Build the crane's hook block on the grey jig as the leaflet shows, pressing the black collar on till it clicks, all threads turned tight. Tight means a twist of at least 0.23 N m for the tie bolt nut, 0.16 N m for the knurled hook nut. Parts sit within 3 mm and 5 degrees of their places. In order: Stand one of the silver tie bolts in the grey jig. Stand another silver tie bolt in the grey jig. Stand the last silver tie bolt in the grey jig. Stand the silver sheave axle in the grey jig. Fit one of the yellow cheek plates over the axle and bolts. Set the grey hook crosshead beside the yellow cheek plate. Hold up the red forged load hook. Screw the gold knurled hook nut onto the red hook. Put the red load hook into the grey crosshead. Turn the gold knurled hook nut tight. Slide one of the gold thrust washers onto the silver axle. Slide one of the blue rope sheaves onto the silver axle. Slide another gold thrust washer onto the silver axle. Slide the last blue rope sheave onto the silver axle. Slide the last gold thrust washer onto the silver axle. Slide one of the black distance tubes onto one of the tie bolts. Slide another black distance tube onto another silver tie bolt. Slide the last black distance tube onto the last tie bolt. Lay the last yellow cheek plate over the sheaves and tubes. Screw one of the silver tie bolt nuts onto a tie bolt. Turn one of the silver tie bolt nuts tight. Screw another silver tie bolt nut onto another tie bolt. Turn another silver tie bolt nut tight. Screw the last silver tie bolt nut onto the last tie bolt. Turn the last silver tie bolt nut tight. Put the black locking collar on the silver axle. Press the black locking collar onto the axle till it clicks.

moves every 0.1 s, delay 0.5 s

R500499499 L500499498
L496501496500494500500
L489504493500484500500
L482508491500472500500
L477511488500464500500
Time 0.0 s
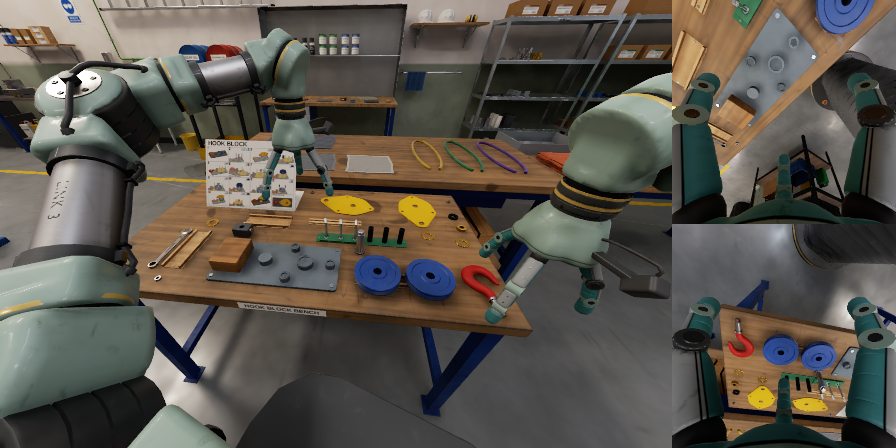C537 R570578306500600500409500541142t500418647i571541647m429541647e621539261 L474566372500600500591500460142t500582647i571459647m429459647e420521328 E524536

L474514487500460500500
L474516487500458500500
L474517487500457500500
L475518487500456500500
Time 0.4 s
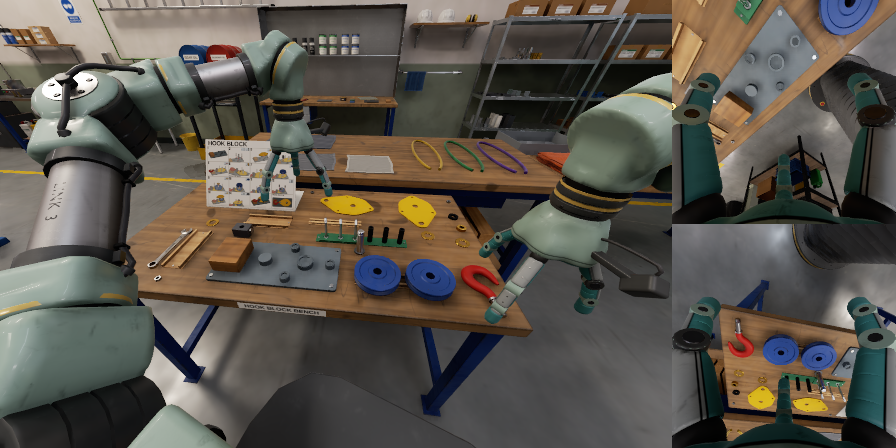C537 R570579306500600500409500541142t500418647i571541647m429541647e620539261 L473567371500600500595500468142t500582647i571459647m429459647e418521328 E524536

L475518486500456500500
L475518487500456500500
L475518487500457500500
L475518487500457500500
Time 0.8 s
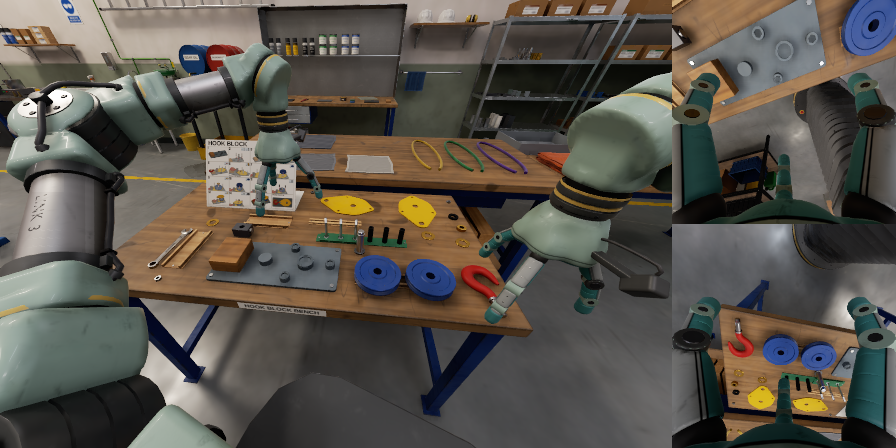C537 R570578306500600500409500541142t500418647i571541647m429541647e621539261 L465572367500600500600500510142t500582647i571459647m429459647e410526326 E524536

L475518486500457500500
L474517486500457500500
L476515487500460500500
L478511489500464500500
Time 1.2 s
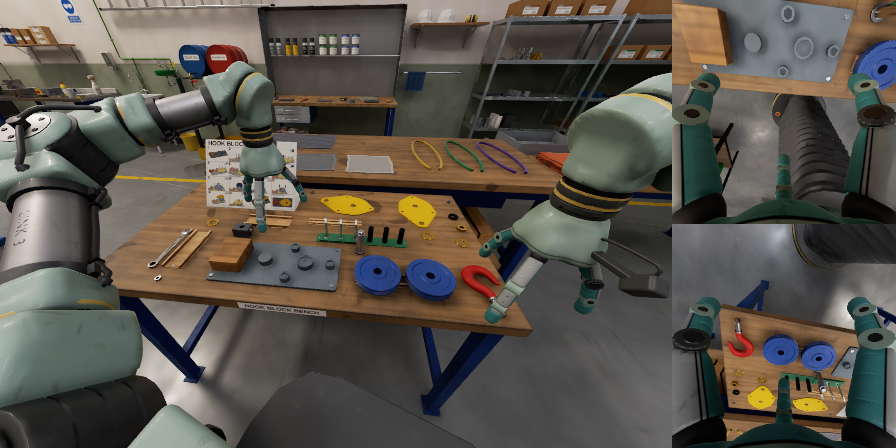C537 R570578306500600500409500541142t500418647i571541647m429541647e621539261 L457578364500600500584500554142t500582647i571459647m429459647e401532324 E524536

L484507491500474501500
R501499498 L490503494499484501500
hold
L500499498500498500500
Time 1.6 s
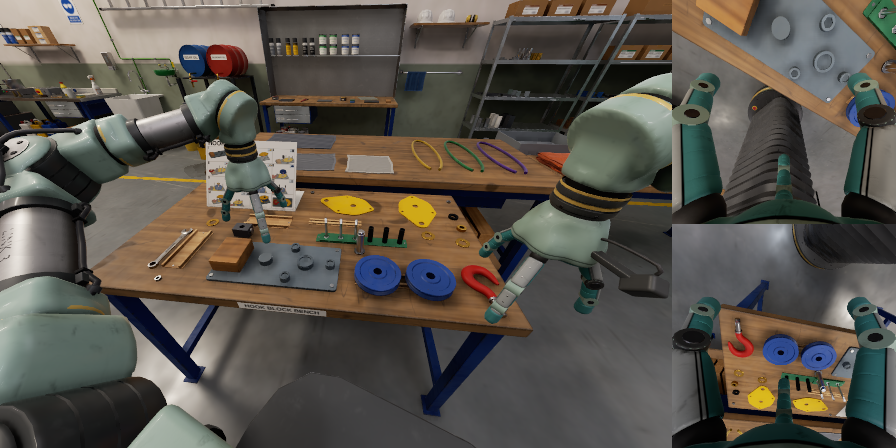C537 R570578306500600500409500541142t500418647i571541647m429541647e621539261 L449584360501600500551499586142t500582647i571459647m429459647e393539320 E524536

hold
hold
L500498498
hold
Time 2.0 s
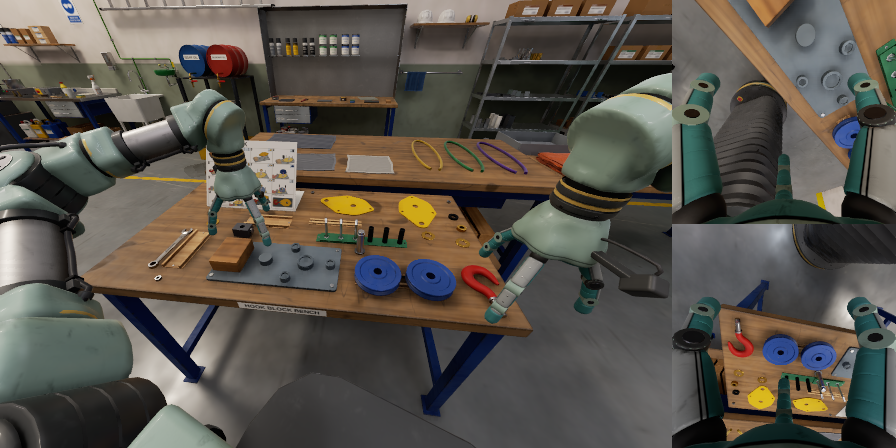C537 R571578306500600500409500541142t500418647i571541647m429541647e621539261 L444587358500600500525500597142t500582647i571459647m429459647e389543317 E524536

B500499504
B501497510
B502495518
B503493525
B503491533
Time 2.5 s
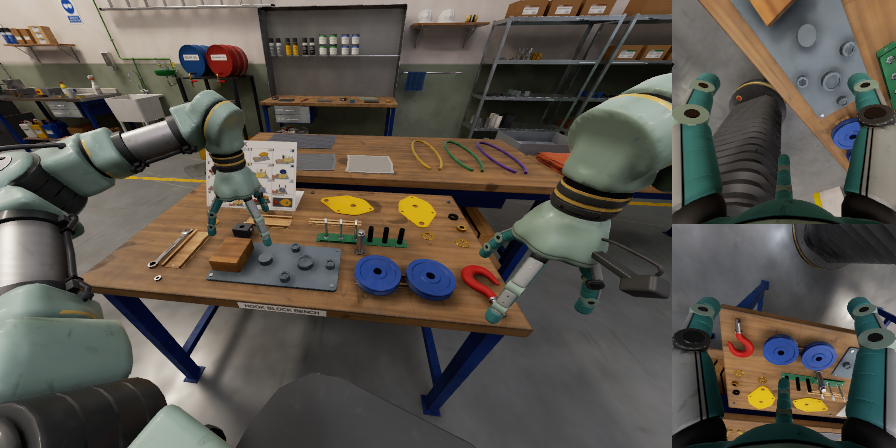C537 R571578306500600500409500541142t500418647i571541647m429541647e621539261 L444587357500600500524500597142t500582647i571459647m429459647e388543317 E524536

B504490540
B505488547
B506486552
B506484558
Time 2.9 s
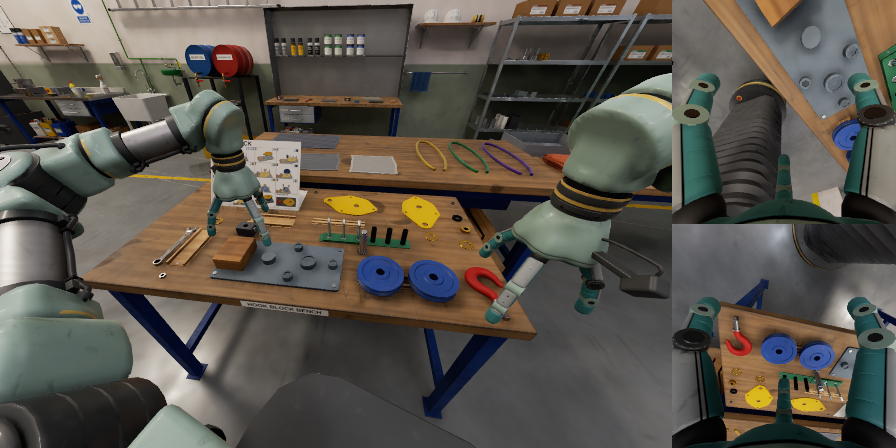C537 R571578306500600500409500541142t500418647i571541647m429541647e621539261 L444587357500600500524500597142t500582647i571459647m429459647e388543317 E524536

B507483564
B508482570
B509481574
B509480578
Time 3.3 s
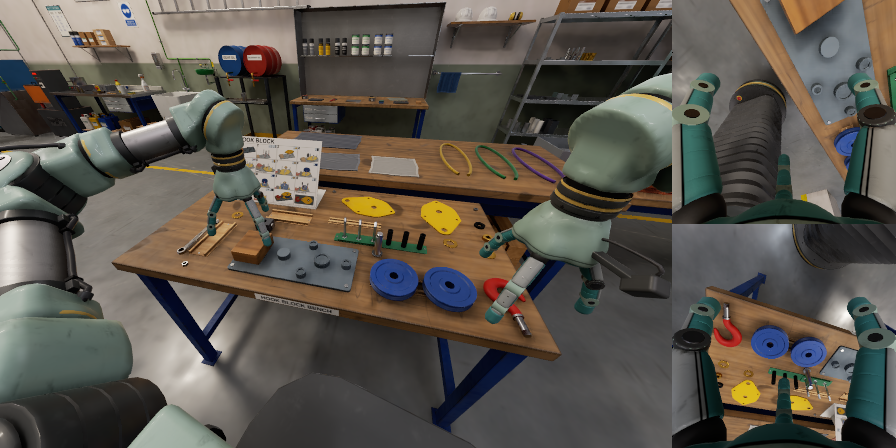C537 R571578306500600500409500541142t500418647i571541647m429541647e621539261 L444587357500600500524500597142t500582647i571459647m429459647e388543317 E524536

B509479581
B510478585
B510477587
B510477589
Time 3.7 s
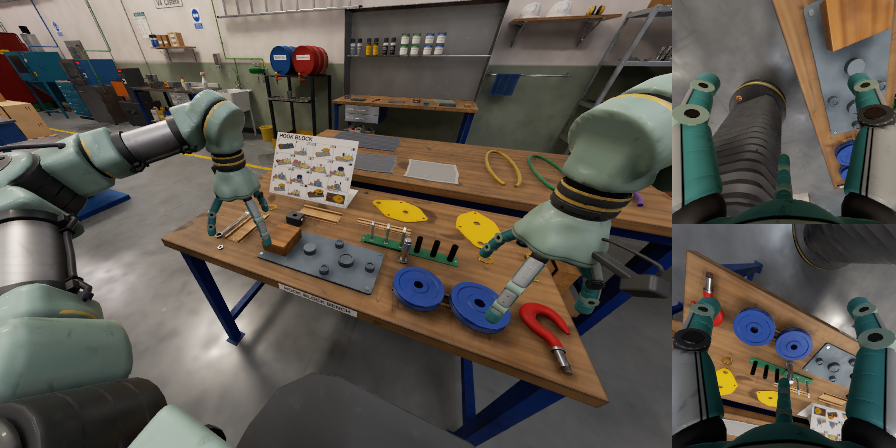C537 R571578306500600500409500541142t500418647i571541647m429541647e621539261 L444587357500600500524500597142t500582647i571459647m429459647e388543317 E524536

B510477590
B511476591
B511476591
B511477590
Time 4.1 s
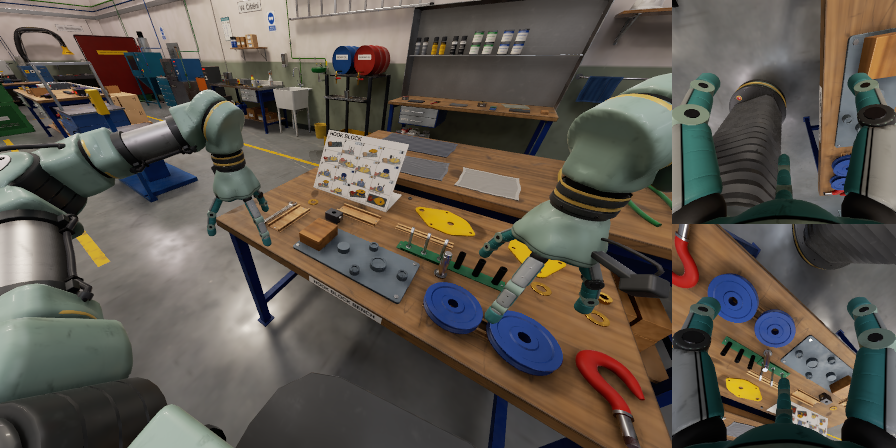C537 R571578306500600500409500541142t500418647i571541647m429541647e621539261 L444587357500600500524500597142t500582647i571459647m429459647e388543317 E524536

B510477589
B510477587
B509478585
B509479582
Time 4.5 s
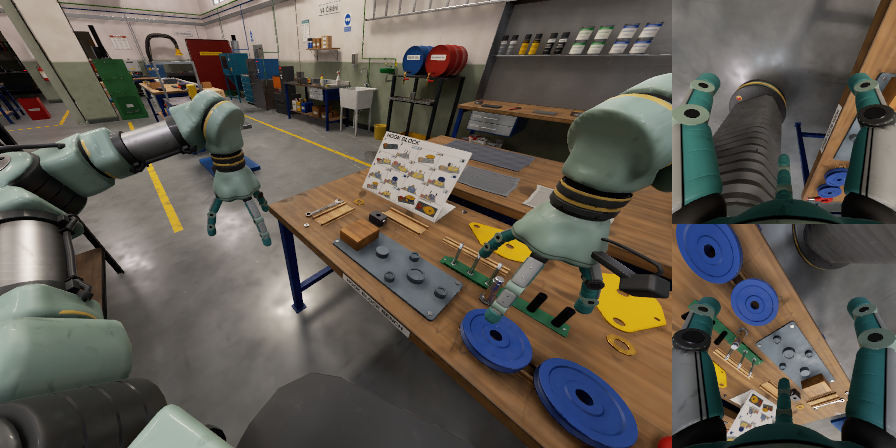C537 R571578306500600500409500541142t500418647i571541647m429541647e621539261 L444587357500600500524500597142t500582647i571459647m429459647e388543317 E524536

B509480578
B509481574
B508482569
B507483564
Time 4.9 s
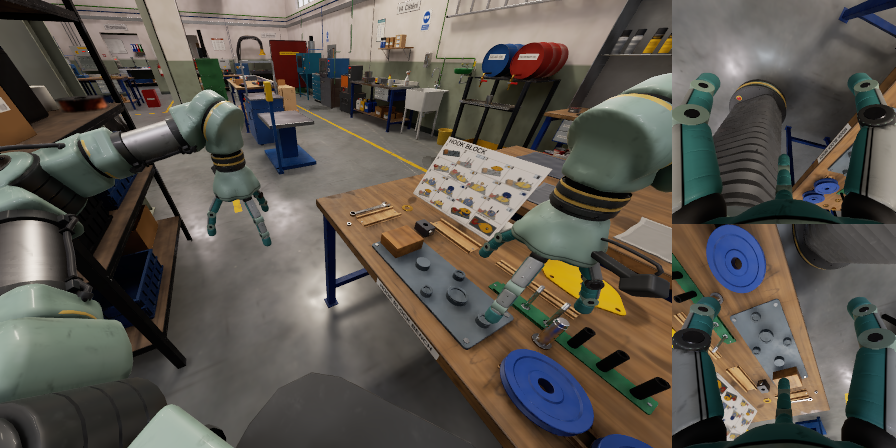C537 R571579306500600500409500541142t500418647i571541647m429541647e621539261 L444587357500600500524500597142t500582647i571459647m429459647e388543317 E524536

B506484558
B506486552
B505488546
B504490540
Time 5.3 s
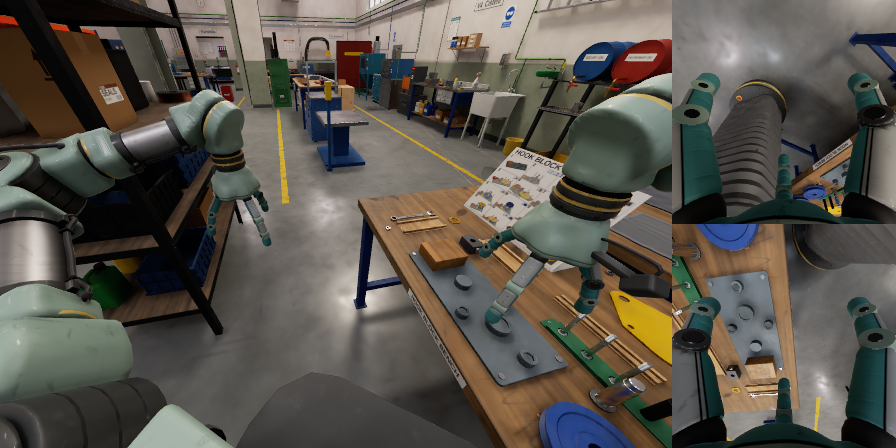C537 R571578306500600500409500541142t500418647i571541647m429541647e621539261 L444587358500600500524500597142t500582647i571459647m429459647e388543317 E524536

B503491533
B503493525
B502495517
B501498510
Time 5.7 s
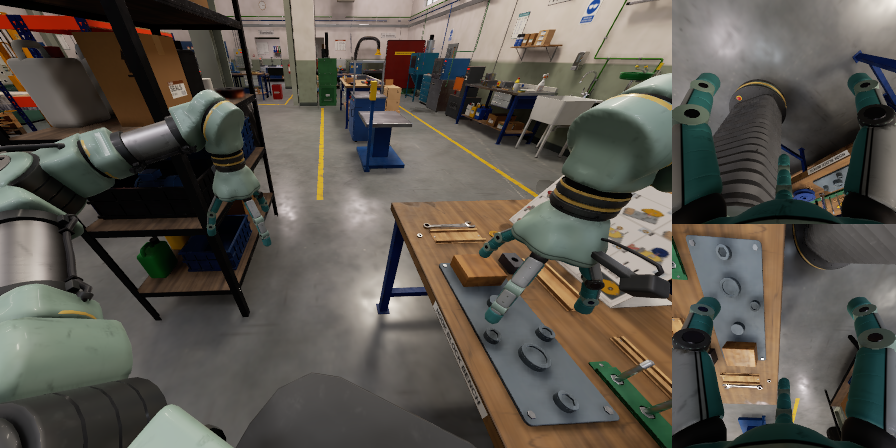C537 R570578306500600500409500541142t500418647i571541647m429541647e621539261 L444587357500600500524500597142t500582647i571459647m429459647e388543317 E524536

hold
hold
hold
hold
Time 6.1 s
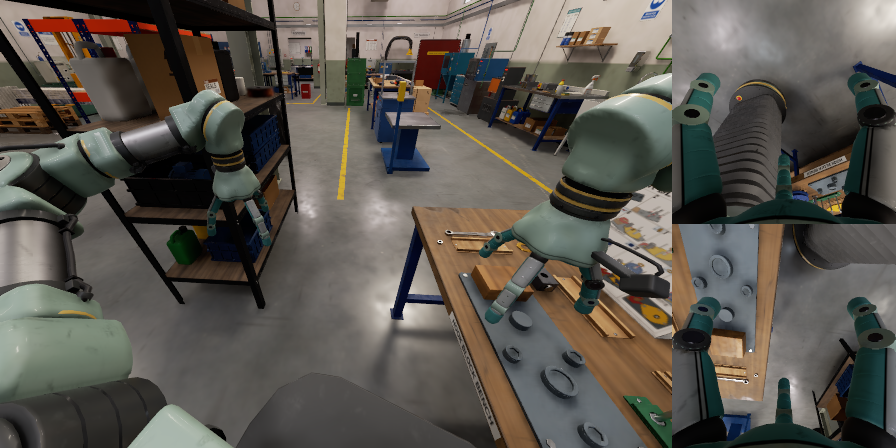C537 R571578306500600500409500541142t500418647i571541647m429541647e621539261 L444587357500600500524500597142t500582647i571459647m429459647e388543317 E524536

hold
E496501
E480503
E452508
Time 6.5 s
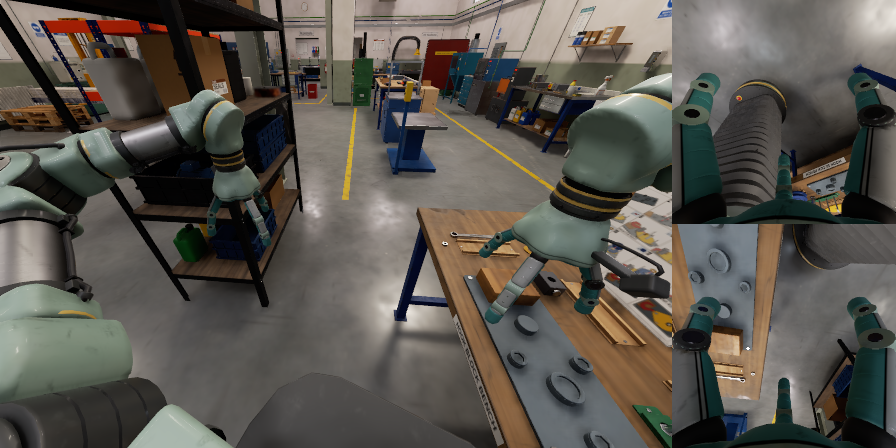C537 R570578306500600500409500541142t500418647i571541647m429541647e621539261 L444587357500600500524500597142t500582647i571459647m429459647e388543317 E524536

E419513
E387519
E362523
E344526
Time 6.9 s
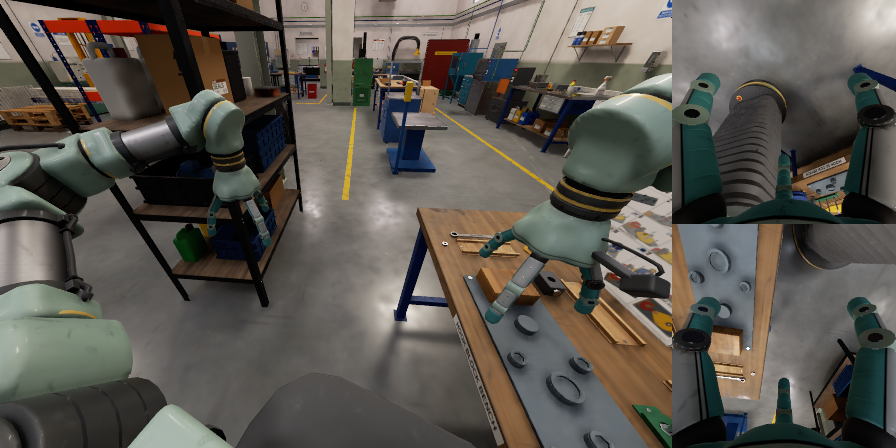C537 R570578306500600500409500541142t500418647i571541647m429541647e621539261 L444587357500600500524500597142t500582647i571459647m429459647e388543317 E524536

E336527
E337527
E349525
E371521
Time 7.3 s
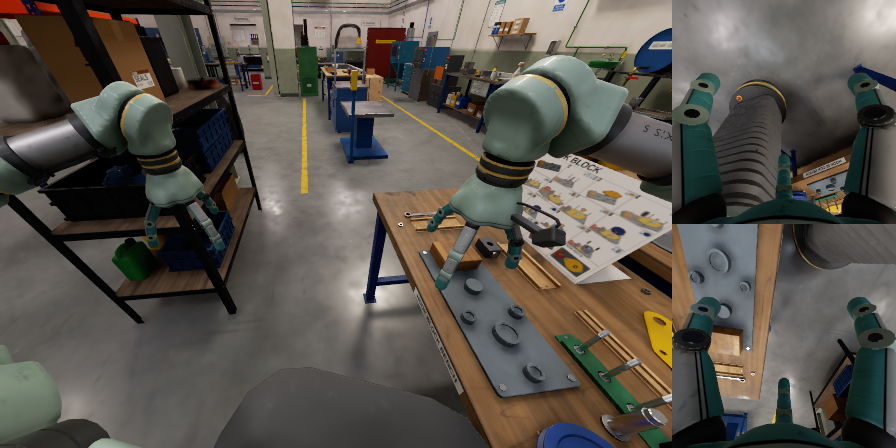C539 R548577322500600500401500516142t500418647i571541647m429541647e608538292 L412586339500600500498500600142t500582647i571459647m429459647e369542285 E509539

E400516
E435510
hold
hold
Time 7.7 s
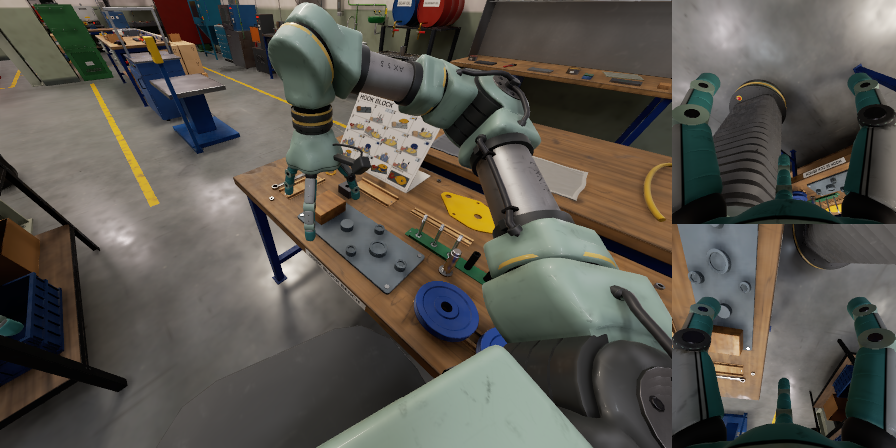C545 R480575333500600500412500453142t500418647i571541647m429541647e546535346 L362583265500600500438500578142t500582647i571459647m429459647e360540196 E472545

hold
hold
hold
hold
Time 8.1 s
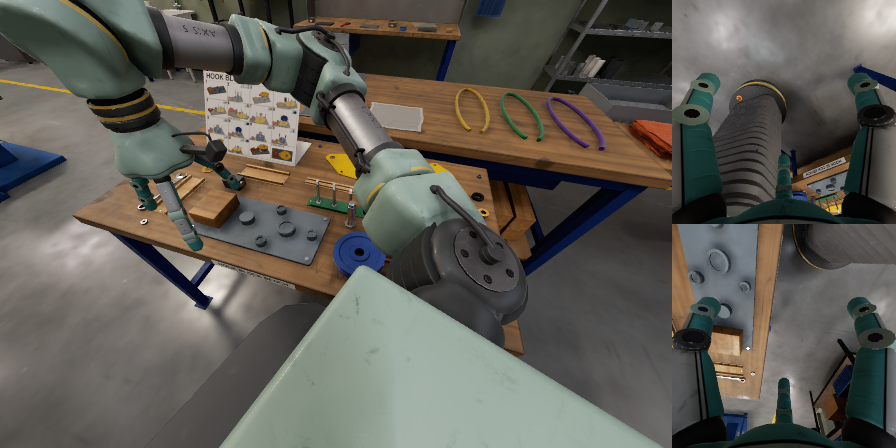C550 R434573314500600500443500418142t500418647i571541647m429541647e487534355 L360582199500600500409500541142t500582647i571459647m429459647e390538137 E445549

R504502503500498500500t500502500i499499500m501499500
R506504507500496500500t500510500i492495500m508495500
R508507512500494500500t500512500i490494500m510494500
R510508516500492500500t500510500i491495500m509495500
R512508519500490500500t500507499i491495499m509495499
R514509522500489500500t500506500i491495500m509495500
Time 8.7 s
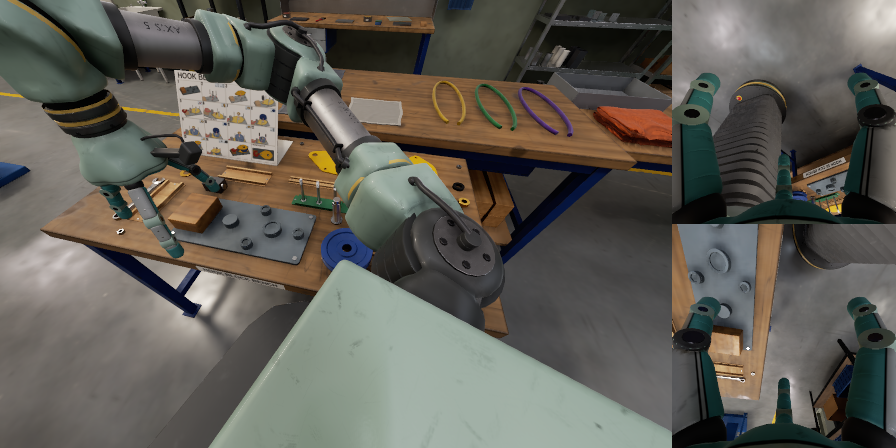C550 R429573311500600500447500415142t500418647i571541647m429541647e481533355 L362582192500600500407500537142t500582647i571459647m429459647e394538131 E442550

R515509525500487500500t500505500i491495500m509495500
R516509527500487500500t500506500i490494500m510494500
R518509530500485500500t500507500i490494500m510494500
R519510532500485500500t500508500i490494500m510494500
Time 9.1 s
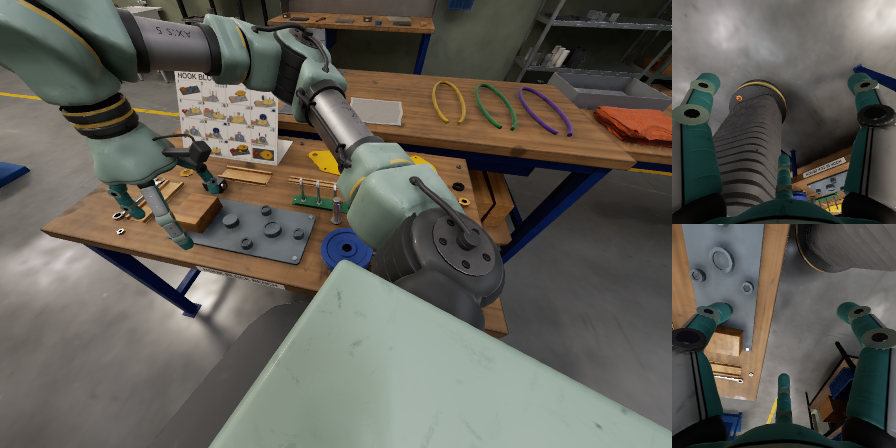C550 R431575314500600500452500412124t500430647i561535647m439535647e483535356 L362582192500600500407500537142t500582647i571459647m429459647e394538131 E442550

R520510534500483501500t500508500i490494500m510494500
R521511535500483501500t500508500i490494500m510494500
R522511536500482501500t500508500i489494500m511494500
R522511537500481500500t500508500i489494500m511494500
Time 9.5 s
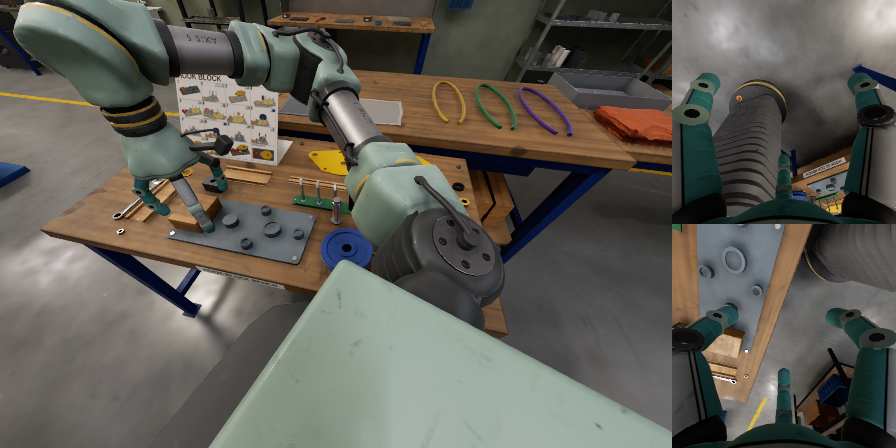C550 R435578321500600500464500407102t500437647i550529647m450529647e491536360 L362582192500600500407500537142t500582647i571459647m429459647e394538131 E442550

R522511539500481500500t500512500i489494500m511494500
R522512539500481500500t500512500i489494500m511494500
R523512540501481500500t500512500i495497500m506496500
R523513540501480500500t500512500i495497500m505497500
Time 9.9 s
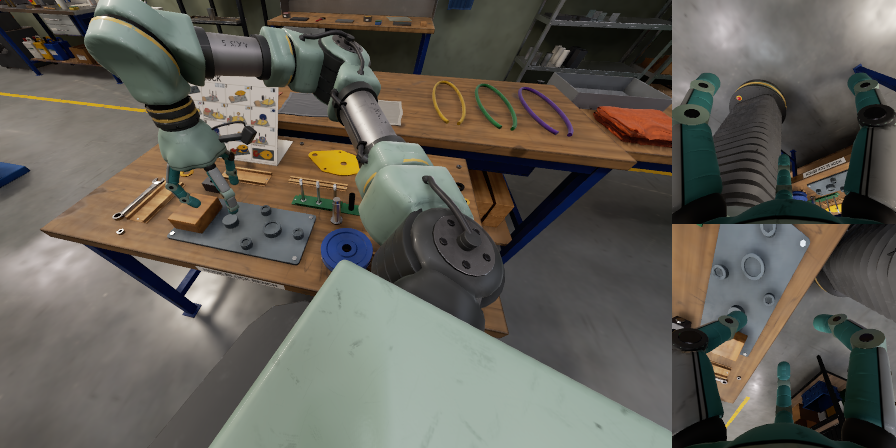C550 R440582331500600500481500402077t500447647i538522647m462522647e501538364 L361582192500600500407500537142t500582647i571459647m429459647e394538131 E442550

R523513540501480500500t500513500i496498500m504498500
R523513539500480500500t500504499i493496498m507496498
R523513538500480500500t500516493i477487488m523487488
R522514537500481500500t500503499i496498498m503498498
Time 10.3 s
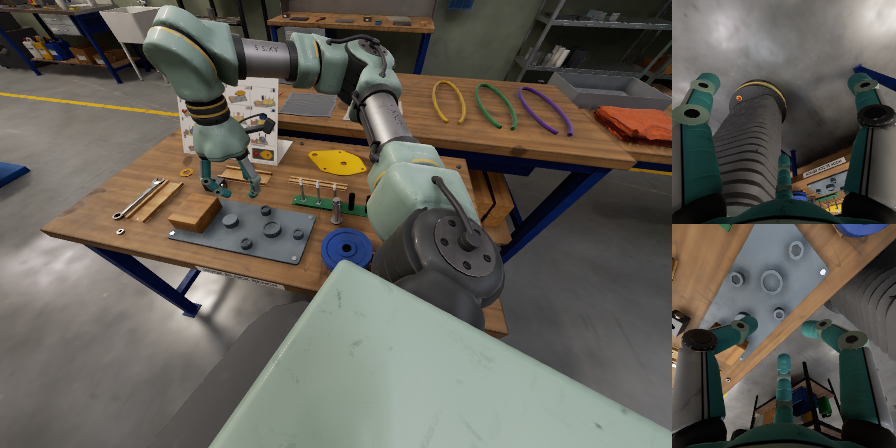C550 R447586343500600500501500400049t500461647i525514647m475514647e512540366 L361581192500600500407500537142t500582647i571459647m429459647e394538131 E442550

R521514536500481500500t500513496i488493493m512493493
R520515535501482500500t500496504i512507506m488507506
R519515533501483500500t500496503i510506505m490506505
R519515532501483500500
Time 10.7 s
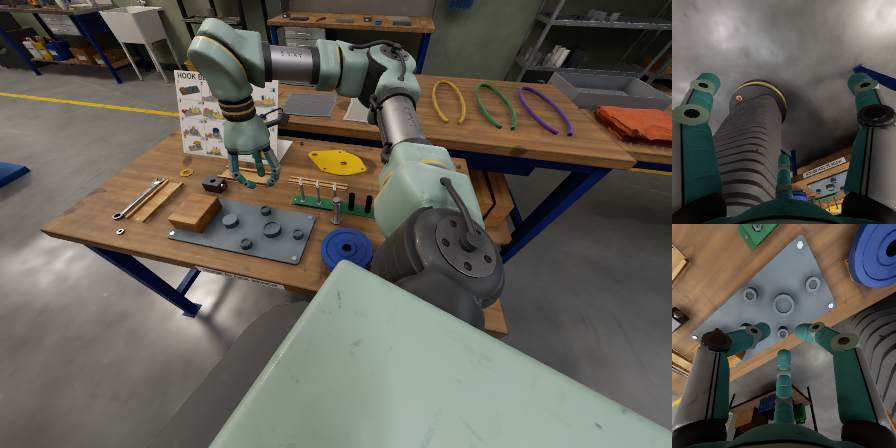C550 R454590356500600500522500403030t500474647i519511647m481511647e522542367 L361581192500600500407500537142t500582647i571459647m429459647e394538131 E442550

R518515530500484500500
R517516527500485500500
R515516524500486500500
R513516521500487501500
